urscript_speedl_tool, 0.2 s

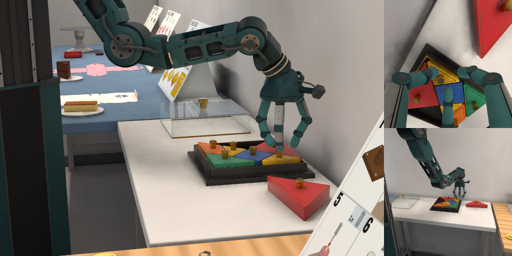R 187 355 1340, 0 100 0, -96 0 -27, 39, tips 0 -28 153, 24 14 152, -24 14 152. Base. Camera 439, 0 23 97, 100 2 0

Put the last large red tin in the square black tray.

speedl(in_tool([0.183, 0.035, -0.098, 0.01, 0.01, -0.51]), a=5)
rq_move(187)
set_thumb([0.000, 0.000, 0.000])
set_index([0.000, 0.000, 0.000])
set_middle([0.000, 0.000, 0.000])
set_base([0.000, 0.000, 0.00])
